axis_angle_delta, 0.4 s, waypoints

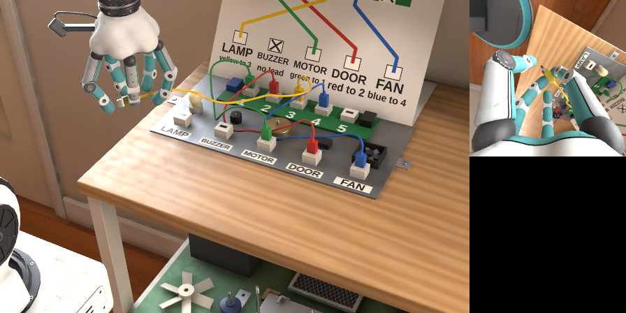R 464 58 980, 0 -1 -100, 85 -52 0, 60, tips 0 -42 147, 18 -3 151, 22 30 147, -21 28 147, -4 -4 145. Base. Camera -264 -532 1583, 68 39 -62, 47 -88 -4

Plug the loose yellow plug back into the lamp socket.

position: -0.6 1.6 0.0; rotation: 0.89 0.31 -0.33 0.2; gripper: 6.0; thumb: 0.0 0.0 0.0; index: -1.0 0.1 -0.4; middle: 0.0 0.0 0.0; ring: 0.0 0.0 0.0; little: 1.0 0.0 -0.6
base: 0.0 0.0 0.0
